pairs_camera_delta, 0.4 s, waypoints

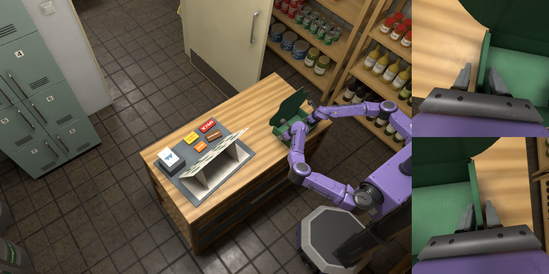R 656 -121 2066, -17 10 98, 76 -62 20, 26. L 474 -5 1970, -26 19 95, 78 -53 32, 42. Base. Camera 2583, -2 -53 -85

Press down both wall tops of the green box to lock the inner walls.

R: position x=-4 y=-5 z=-4 rotation rx=-2.4 ry=-2.7 rz=+2.9 grip=+16 | L: position x=-2 y=+0 z=+4 rotation rx=-0.1 ry=+0.1 rz=-0.1 | base forward=+0 left=+0 turn_left=+0.0
